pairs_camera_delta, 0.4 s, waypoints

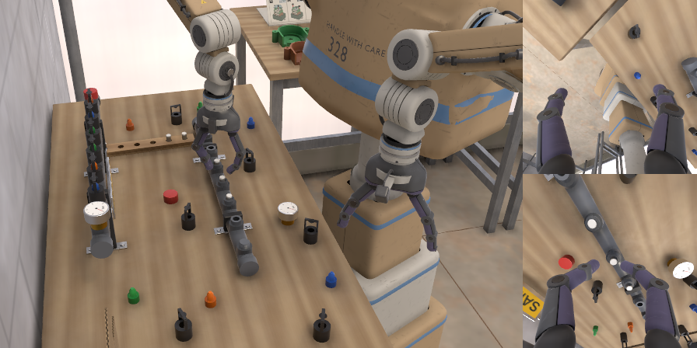R -90 -18 1366, -1 83 56, 96 17 -23, 31, tips 0 -24 146, 0 24 146. L 205 94 1029, -1 83 56, -92 -23 32, 126, tips 0 75 146, 0 -74 147. Base. Camera 840, 1 -83 -56

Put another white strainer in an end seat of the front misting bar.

R: position x=-99 y=-52 z=+53 rotation rx=-5.4 ry=+11.5 rz=+20.1 grip=+1 thumb thumb_x=+0 thumb_y=+0 thumb_z=+0 index index_x=+0 index_y=+1 index_z=+0 | L: position x=+0 y=-1 z=+0 rotation rx=-0.1 ry=+0.0 rz=+0.0 | base forward=+0 left=+0 turn_left=+0.0
